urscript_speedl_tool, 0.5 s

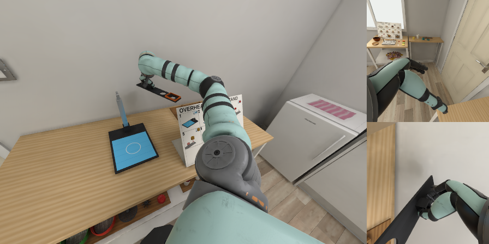R -163 303 677, 34 82 46, -84 3 55, 20, tips 13 23 105, 17 55 105, 3 55 105. L -491 116 -152, -35 65 67, 82 -13 56, 81, tips 13 10 103, 18 -89 104, 3 -89 105. Base. Head -60 37. Camera 566, 5 64 77, 100 -8 0

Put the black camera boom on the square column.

speedl(in_tool([0.000, 0.000, 0.000, 0.00, 0.00, 0.00]), a=5) # right
rq_move(241) # right
set_thumb([0.000, 0.000, 0.000]) # right
set_index([0.000, 0.000, 0.000]) # right
set_middle([0.000, 0.000, 0.000]) # right
speedl(in_tool([0.000, 0.000, 0.000, 0.00, 0.00, 0.00]), a=5) # left
rq_move(0) # left
set_thumb([0.000, 0.000, 0.000]) # left
set_index([0.000, 0.000, 0.000]) # left
set_middle([0.000, 0.000, 0.000]) # left
set_base([0.045, 0.039, -0.054])
set_head([0.00, 0.00])
